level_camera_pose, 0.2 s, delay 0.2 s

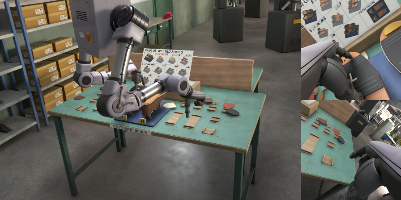R 177 617 1263, 13 99 8, 70 -15 69, 71, tips 16 -12 123, 26 105 125, 5 44 74, -11 40 66, -27 38 59. L -125 692 1824, 1 100 1, -41 1 -91, 70, tips 15 12 123, 26 -104 125, 5 -43 74, -11 -40 66, -27 -38 59. Base. Camera 837, -3 40 92, 100 7 0
R544654566513599508570485569071t500500500i500500500m500500500r500500500l500500500 L469673706501600501459501409070t500500500i500500500m500500500r500500500l500500500 B500500500

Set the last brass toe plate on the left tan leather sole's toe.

L467665707501600501460502409070t501500500
